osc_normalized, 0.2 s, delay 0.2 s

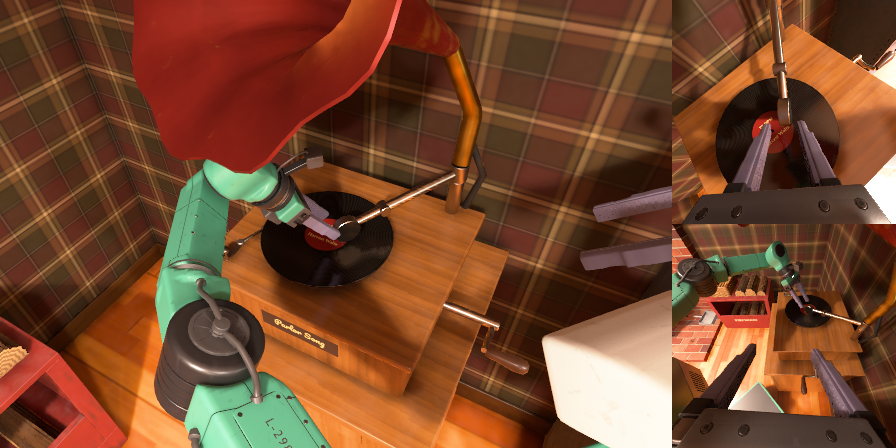R 300 -114 1170, 52 59 -62, 68 -72 -12, 80. L 623 99 946, 17 -57 -80, -98 -15 -11, 38. Camera 41 238 1531, 69 -18 -70, -28 -96 -2

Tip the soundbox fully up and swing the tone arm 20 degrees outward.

[0.000, 0.000, 0.000, 0.000, 0.000, 0.000, -1.00, 0.001, -0.039, -0.056, 0.002, 0.006, 0.012, 0.12]
